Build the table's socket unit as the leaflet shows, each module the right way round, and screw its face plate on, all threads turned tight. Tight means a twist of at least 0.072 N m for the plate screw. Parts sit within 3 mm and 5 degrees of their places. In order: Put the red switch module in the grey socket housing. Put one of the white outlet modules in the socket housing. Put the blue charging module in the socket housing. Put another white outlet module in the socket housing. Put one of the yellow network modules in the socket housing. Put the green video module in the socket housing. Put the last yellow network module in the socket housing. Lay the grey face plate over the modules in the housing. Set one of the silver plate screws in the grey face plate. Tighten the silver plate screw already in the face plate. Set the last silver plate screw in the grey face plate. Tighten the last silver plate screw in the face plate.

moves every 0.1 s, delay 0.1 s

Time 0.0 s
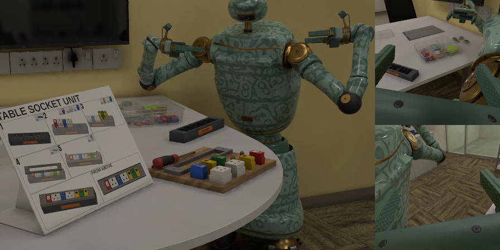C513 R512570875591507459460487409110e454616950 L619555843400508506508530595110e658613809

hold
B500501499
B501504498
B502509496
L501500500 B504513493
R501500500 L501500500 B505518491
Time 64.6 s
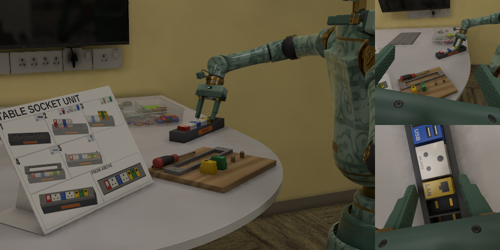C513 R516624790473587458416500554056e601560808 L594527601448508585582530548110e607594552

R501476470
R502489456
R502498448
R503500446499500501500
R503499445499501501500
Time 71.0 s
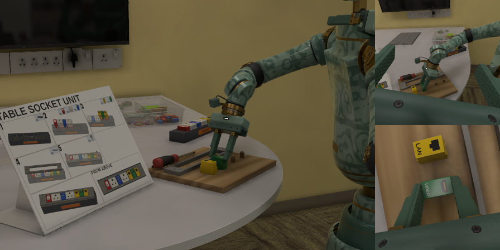C513 R522626660470586458418500558038e556579753 L594528601448508585582530548110e607594553

R501499500
hold
hold
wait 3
R500491500
R500481501
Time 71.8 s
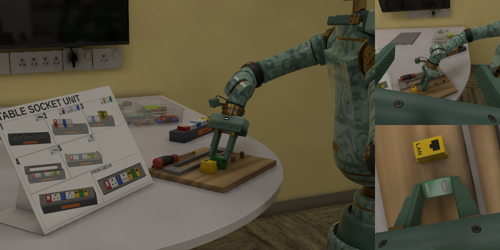C513 R522625660470586459418500558038e556579753 L594528601448508585582530548110e607594553

R500468503
R500460509
R500470526
R499486543
R498497554
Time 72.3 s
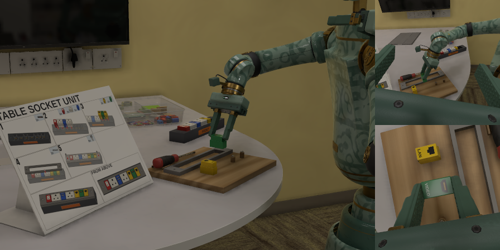C513 R522610667470586459418499558038e554570758 L594528600448508585582530548110e607594553

R499500557500499499500
R499501556
R499501556500499500500
R499501557
R499501557500499500500
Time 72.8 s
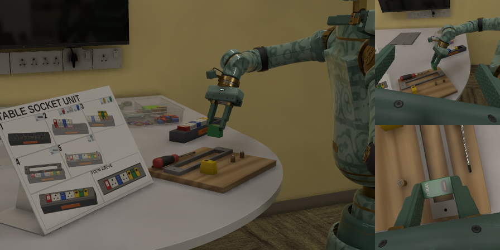C513 R522610696470586458418500557038e567568783 L594528601448508585582530548110e607594553

R499501556
R499501556
R499501556501499500500
R499501556
R499501555
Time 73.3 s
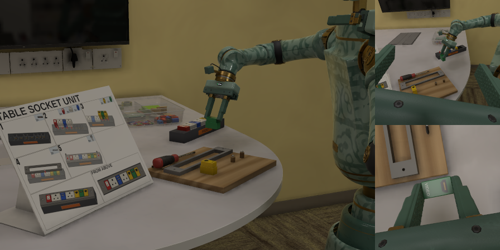C513 R521611726471586457417500556038e585564800 L594527601448508585582530548110e607594553

R499500555
R499500555
R499500556500499499500
R499500556
R500501556
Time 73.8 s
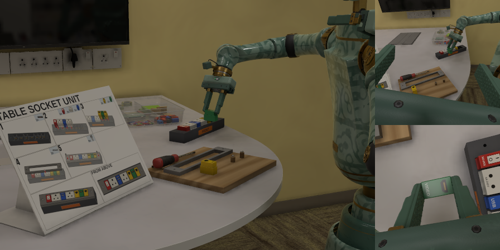C513 R520611755472586457416500555038e600558808 L594527601448508585582530548110e607594553

R500501555
R499500555501499500500
R499500554
R499502552
R500506542
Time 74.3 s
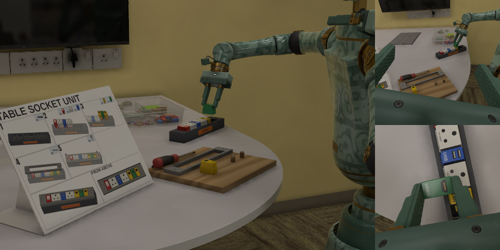C513 R520611784473586457416500554038e607556810 L594528601448508585582530548110e607594553

R500511531
R500515518
R500516508
R500511502
hold
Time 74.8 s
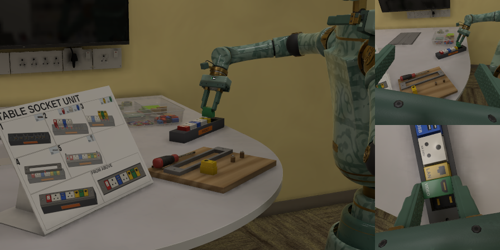C513 R520618796473586457416500554038e606557810 L594527601448508585582530548110e607594553

hold
hold
R501500500
R501502500
R500504499
R500505499
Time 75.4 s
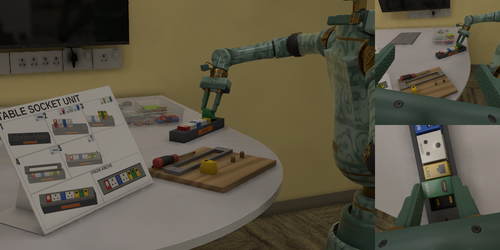C513 R520619796472586457416500554038e605558810 L594527601448508585582530548110e607594553

R500505500
R501505500e498498500
R501506500
R500505500
R501506500
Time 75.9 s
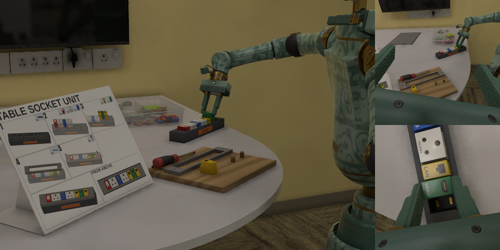C513 R520622795472586457416500554038e605558810 L594527601448508585582530548110e607594553

R501505500
R501506500
R501506500
R501506500
R501505500
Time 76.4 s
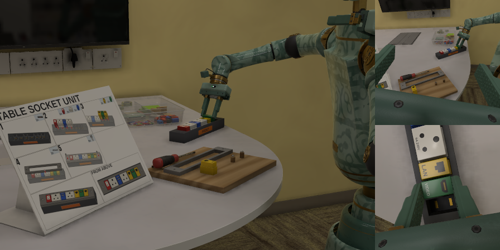C513 R520625795472586457416500554038e604559809 L594528601448508585582530548110e607594553

R501504500
R501502500
hold
hold
R501501500500499500514
hold
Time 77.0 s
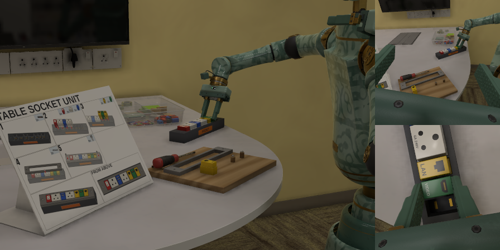C513 R520627795472586457416500554038e604559809 L594528601448508585582530548110e607594553

R500500500500500500500
hold
R500496500
R500489500
R500480496500500500504
R499472486
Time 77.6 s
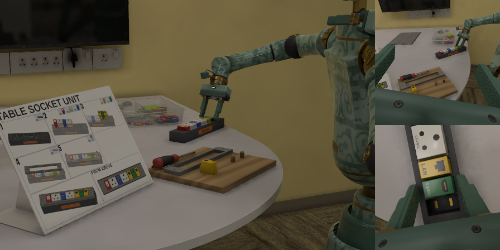C513 R520625795472586457416500554052e604559809 L594528601448508585582530548110e607594553

R499473473
R499484459
R498495448500501500500
R498499444
R498499444
